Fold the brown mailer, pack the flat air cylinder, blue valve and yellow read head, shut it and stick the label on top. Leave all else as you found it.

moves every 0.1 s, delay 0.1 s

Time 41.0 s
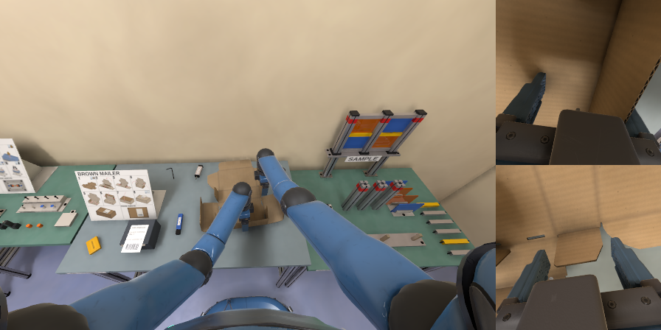C549 R520711391500600500486500599086e538624319 L496720347502599490514490402086e464650282

R500510499
R501501497
R502495493
R502491490
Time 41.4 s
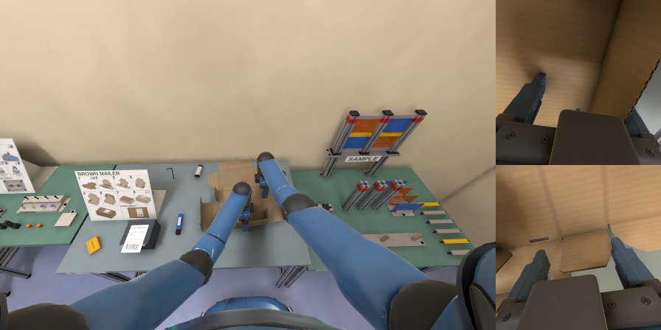C549 R521712388500600501486499599087e538628316 L496720347502599490514490402086e464650282

R502492486
R502495485
R501501490
R501506496
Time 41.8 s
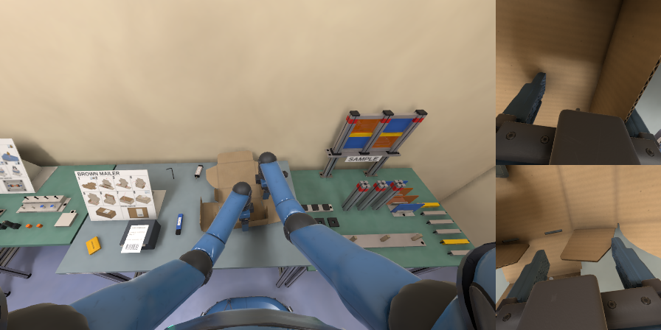C549 R521706382500600503486497599087e540639306 L496720347502599490514490402086e464650282

hold
R501508499
R501507498
R501506494
R501505490
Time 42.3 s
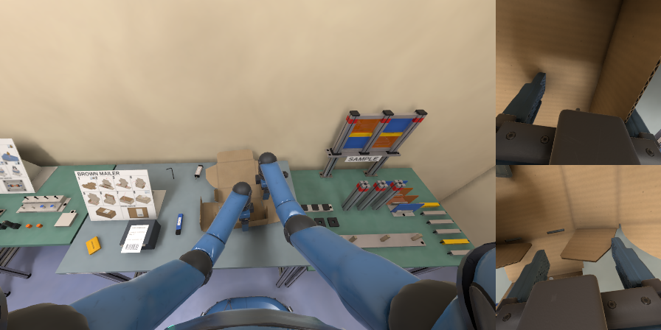C549 R521705382500600503486497599087e541640304 L496720347502600490514490402086e464650282

R502504486
R503504483
R503504482
R503506482
